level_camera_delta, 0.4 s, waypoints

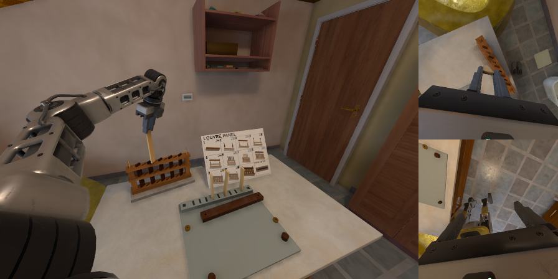R 347 173 -13, 0 100 0, 78 0 -63, 110. L -264 213 566, -34 93 10, 31 1 95, 24. Base. Head 39 25. Camera 584, 0 42 91, 100 0 0

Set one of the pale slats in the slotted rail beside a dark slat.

R499500501 L438504520500520499493 B500500500
